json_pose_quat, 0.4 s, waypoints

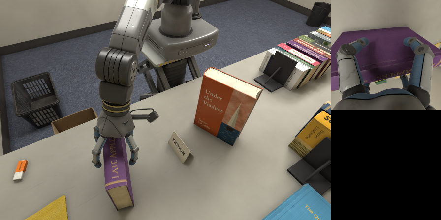R 415 -440 125, 15 -26 -95, 43 -85 30, 96, tips 0 -55 123, 55 0 123, 0 55 123, -55 0 123. Camera 701 -469 579, -56 35 -75, 51 86 2
{"arm": {"position": [0.415, -0.440, 0.125], "rotation": [0.146, 0.961, 0.230, 0.043], "gripper": 0.096, "thumb": [0.000, -0.055, 0.123], "index": [0.055, 0.000, 0.123], "middle": [0.000, 0.055, 0.123], "ring": [-0.055, 0.000, 0.123]}}

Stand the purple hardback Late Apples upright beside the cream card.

{"arm": {"position": [0.424, -0.445, 0.117], "rotation": [0.144, 0.962, 0.231, 0.038], "gripper": 0.087, "thumb": [0.000, -0.056, 0.123], "index": [0.048, 0.000, 0.123], "middle": [0.000, 0.046, 0.123], "ring": [-0.049, 0.000, 0.123]}}
